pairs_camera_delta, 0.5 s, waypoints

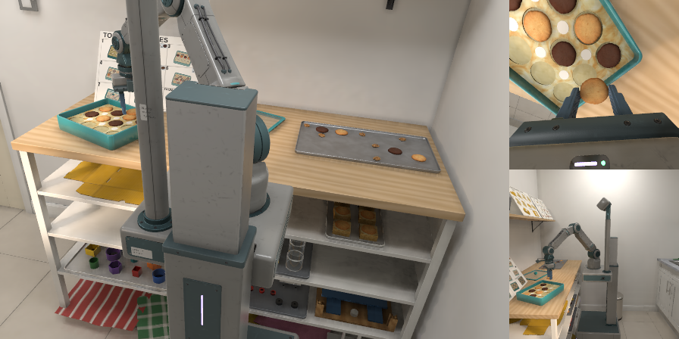R -409 -202 1345, -6 86 50, 92 -15 37, 48. Base. Camera 630, 6 -86 -50

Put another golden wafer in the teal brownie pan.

position x=-22 y=+16 z=+12 rotation rx=+0.2 ry=-0.2 rz=+0.3 grip=-4 | base forward=+0 left=+0 turn_left=+0.0
